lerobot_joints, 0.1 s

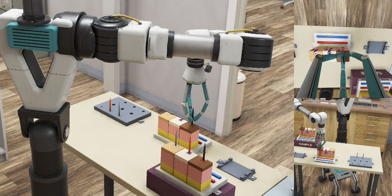R joints 91 90 -104 114 -97 79 -3, 350 -428 128, -2 -3 -100, -89 -46 3, 2, tips 0 -6 199, 6 4 200, -8 5 199. Torso joints 472. Base. Camera -1150 -524 902, 89 16 -42, 19 -98 3
{"j1.pos": 90.7, "j2.pos": 89.8, "j3.pos": -104.3, "j4.pos": 113.5, "j5.pos": -97.0, "j6.pos": 79.1, "j7.pos": -2.8, "grip.pos": 1, "thumb_x.pos": 0.0, "thumb_y.pos": -6.3, "thumb_z.pos": 199.4, "index_x.pos": 6.0, "index_y.pos": 3.7, "index_z.pos": 199.9, "middle_x.pos": -8.0, "middle_y.pos": 4.9, "middle_z.pos": 199.2, "t1.pos": 472.4, "forward.pos": 0.0, "left.pos": 0.0, "turn_left.pos": 0.0}

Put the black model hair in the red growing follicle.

{"j1.pos": 90.0, "j2.pos": 89.6, "j3.pos": -104.8, "j4.pos": 113.2, "j5.pos": -97.4, "j6.pos": 78.0, "j7.pos": -2.8, "grip.pos": 0, "thumb_x.pos": 0.0, "thumb_y.pos": -3.3, "thumb_z.pos": 198.3, "index_x.pos": 1.9, "index_y.pos": 1.3, "index_z.pos": 198.5, "middle_x.pos": -4.3, "middle_y.pos": 2.0, "middle_z.pos": 198.1, "t1.pos": 472.4, "forward.pos": 0.0, "left.pos": 0.1, "turn_left.pos": 0.0}
